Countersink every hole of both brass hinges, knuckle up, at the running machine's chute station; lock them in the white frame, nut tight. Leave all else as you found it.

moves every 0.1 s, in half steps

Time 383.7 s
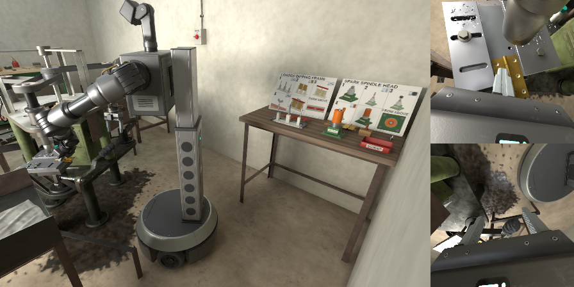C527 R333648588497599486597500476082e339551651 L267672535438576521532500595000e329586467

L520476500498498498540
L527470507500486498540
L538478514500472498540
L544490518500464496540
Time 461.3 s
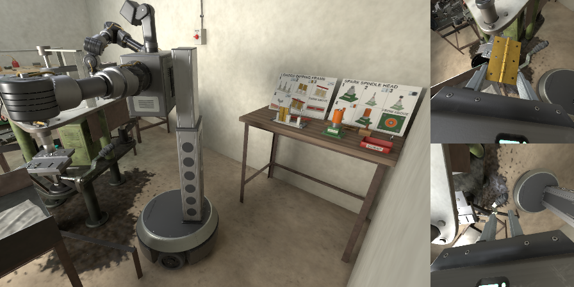C527 R330590573500600499598500519025e341500630 L312587469456564563589535527062e388537382

R510570517496526500500 L501548550503482492500
R510590523494532501500 L500562564505476489500
R513602527492538501500 L501572574505474489500
R513604527492540503500e485582530 L504576578507472489500
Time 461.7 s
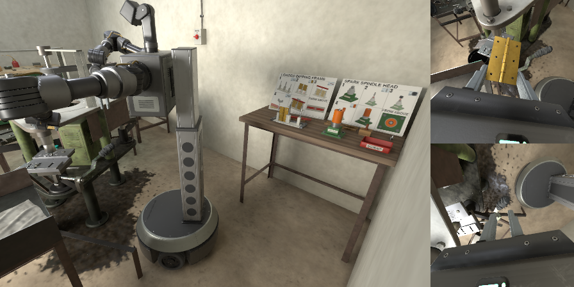C527 R332607577499600496600501498025e337513636 L312598480451565558586529541062e375538387

R512606525494540503500e487584527 L504578580507472487500
R512606525494540503500e491588527 L504576578507472487500
R512608525492540501500e497592530 L504578578507472487500
R513608527492540503500 L504578580507470487500
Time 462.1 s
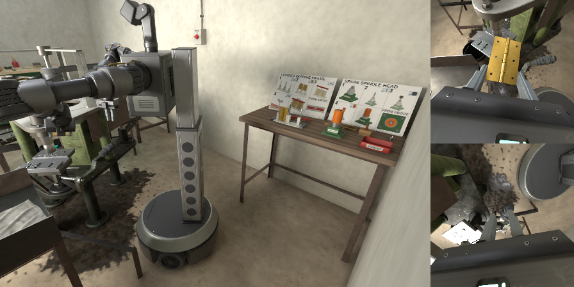C527 R334628582496600492596501471025e335531641 L312614496446567551579519559062e355545399

R513604527492538503500 L504578580507470487500e401548602
R512596525494536503500 L504576580505472487500e408550609
R510574519496530500500 L504576578505472487500e419550618
R507554513496520500500 L504578578507472487500e430548627
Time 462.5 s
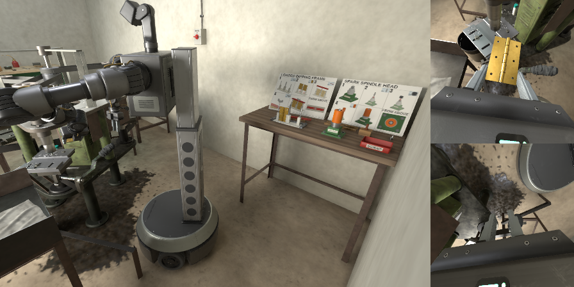C527 R336647587493599490585500448025e337548647 L312630512443570542567510574062e336555421

R503526506498510502500 L499578576507470489500e438544633
L495578573505470489500e455550635
L481576570505466491500e470560629
R502500500 L466576564503464494500
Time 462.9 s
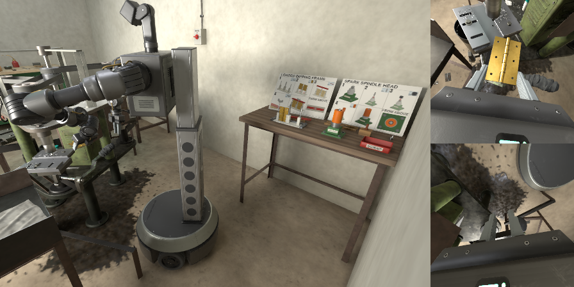C527 R337651587492599489583501444025e338551648 L311645527440573533550502587062e326565447

L447572553502462496500
L438568542502460498500
L431562535502462500500
L434556528500464500500
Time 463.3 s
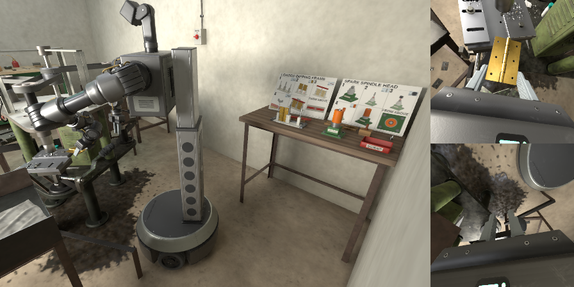C527 R337651587492599489583501444025e338551648 L299660536435574517525500597062e327579465

L446542521500472500500
L463528514500480500500
L478514506500490502500
hold
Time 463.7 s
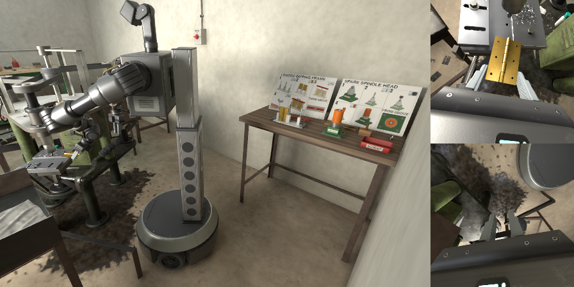C527 R337651587492599489583501444025e338551648 L291666540434575507510500599062e330585474

hold
hold
hold
hold
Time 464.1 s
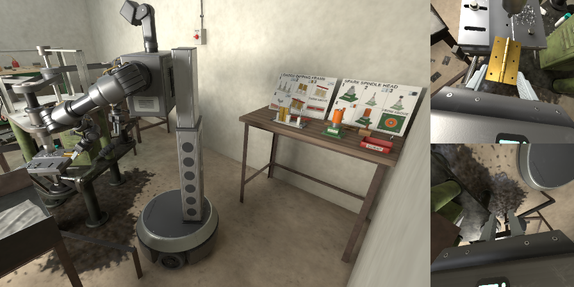C527 R337651587492599489583501444025e338551648 L291667540433574507510500599062e329585474

hold
hold
hold
hold
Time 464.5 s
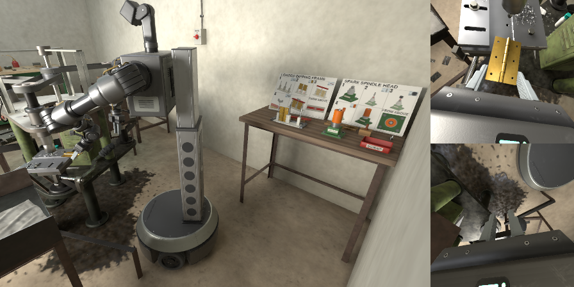C527 R337651587492599489583501444025e338551648 L291667540433574507510500599062e329585474

hold
hold
hold
hold
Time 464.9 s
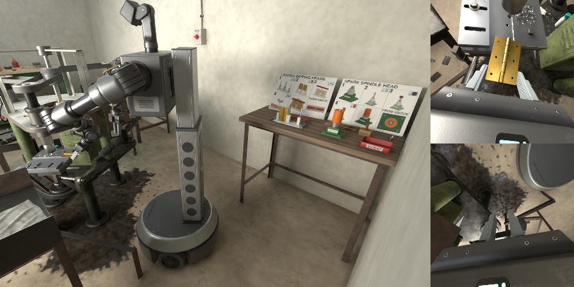C527 R337651587492599489583501444025e338551648 L290667539433574507510500599062e329585474

hold
hold
hold
hold
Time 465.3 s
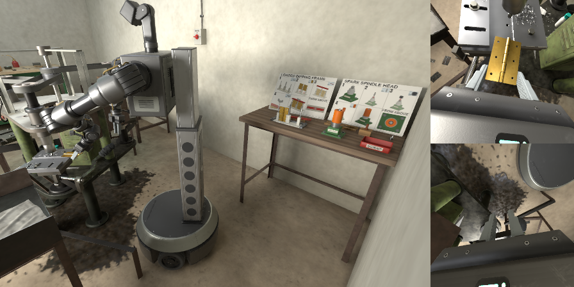C527 R337651587492599489583501444025e338551648 L290667539433574507510500599062e329585474

hold
hold
L490502501500494500500
L476508502498486502500
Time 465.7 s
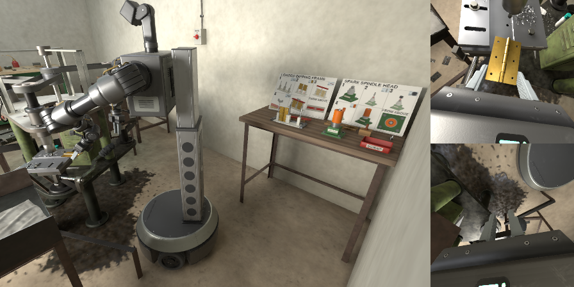C527 R337651587492599489583501444025e338551648 L290667539433574507510500599062e330585475

L460514502498478502500
L454516502500474504500
L456516500500476504500
L466516499500482504500
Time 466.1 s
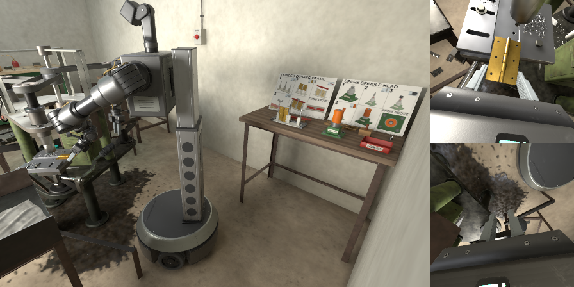C527 R337651587492599489583501444025e338551648 L282670540432573495493501600062e332589483

L476514500500488502500
L486516499
L492516501
L494516499
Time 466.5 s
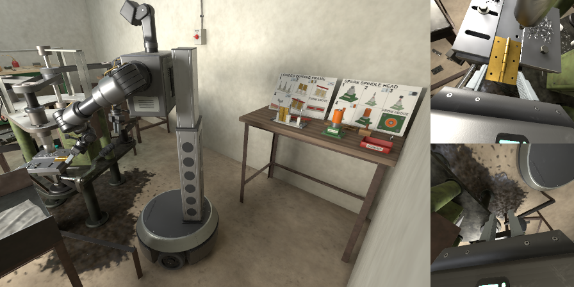C527 R337651587492599489583501444025e338551648 L278674540432573491488501599062e333590487

L496510500
hold
hold
hold
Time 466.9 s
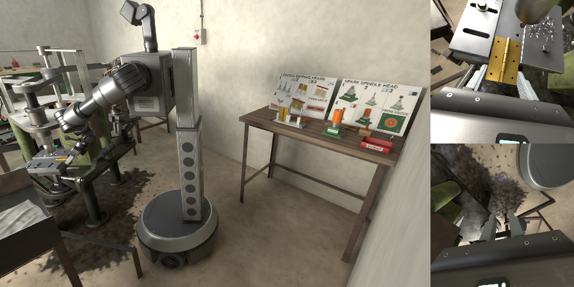C527 R337651587492599489583501444025e338551648 L277675540432573492488500599062e334590488

hold
hold
hold
hold
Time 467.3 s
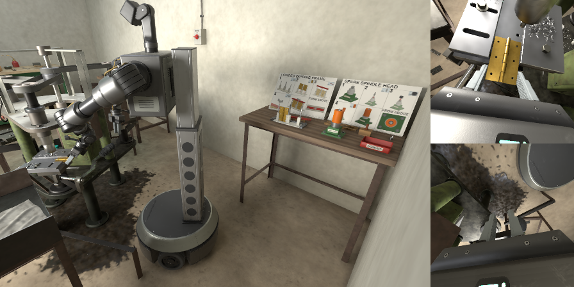C527 R337651587492599489583501444025e338551648 L277675540432573492488500599062e334590488

hold
hold
hold
hold
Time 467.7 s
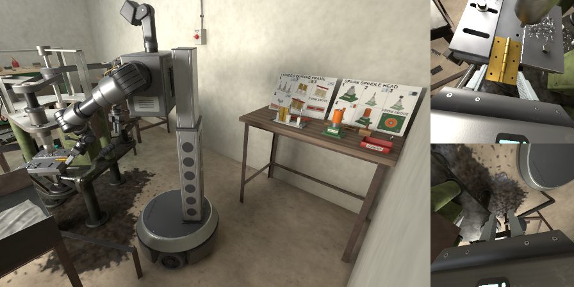C527 R337651587492599489583501444025e338551648 L277675540432573492488500599062e334590488

hold
hold
hold
R500500500500500500540 L500500500500500500513
